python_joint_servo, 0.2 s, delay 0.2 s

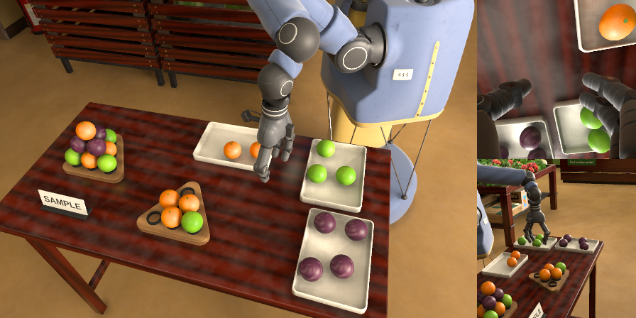R joints 3 135 -2 115 -69 40 -21, 531 -602 111, 1 -1 -100, -79 61 -1, 69, tips 0 -46 177, 15 45 178, -15 45 178. Torso joints 337. Base. Camera 1162 -739 833, -68 5 -73, 13 99 -6
arm.servo_j([0.050, 2.361, -0.035, 1.999, -1.199, 0.695, -0.375])
arm.gripper.move(0.069)
arm.move_thumb(0.000, -0.046, 0.177)
arm.move_index(0.015, 0.045, 0.178)
arm.move_middle(-0.015, 0.045, 0.178)
torso.move(0.337)
base.move(0.000, 0.000, 0.000)

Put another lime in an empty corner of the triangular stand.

arm.servo_j([0.023, 2.370, 0.114, 2.134, -1.162, 0.714, -0.185])
arm.move_thumb(0.000, -0.047, 0.177)
